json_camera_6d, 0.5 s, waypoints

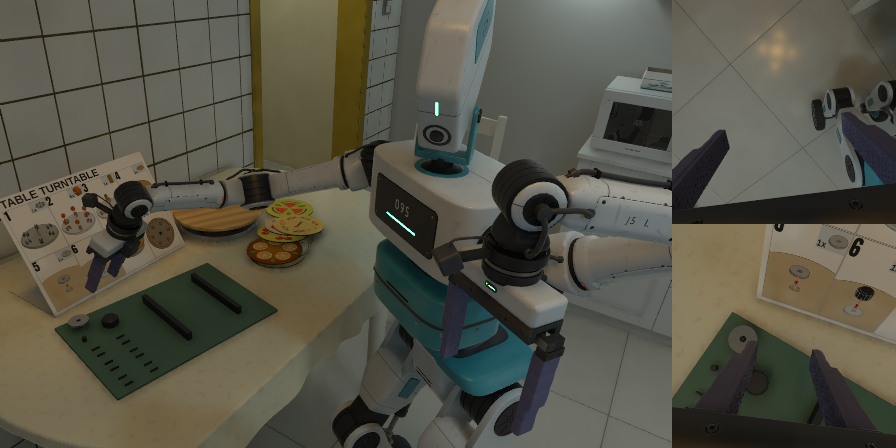R -540 125 1229, -49 68 55, 35 -43 83, 59. L 185 199 667, -5 88 47, -44 -44 78, 128. Base. Camera 820, 5 -88 -47
{"right": {"position": [-0.540, 0.125, 1.229], "rotation": [-0.801, -0.598, 0.032, 0.352, -0.427, 0.833], "gripper": 0.059}, "left": {"position": [0.185, 0.199, 0.667], "rotation": [-0.896, 0.169, -0.411, -0.442, -0.441, 0.782], "gripper": 0.128}, "base": [0.000, 0.000, 0.000]}

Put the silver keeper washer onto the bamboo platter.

{"right": {"position": [-0.540, 0.124, 1.232], "rotation": [-0.801, -0.598, 0.036, 0.351, -0.419, 0.837], "gripper": 0.059}, "left": {"position": [0.183, 0.198, 0.667], "rotation": [-0.896, 0.170, -0.410, -0.442, -0.438, 0.783], "gripper": 0.128}, "base": [0.009, 0.000, 0.073]}
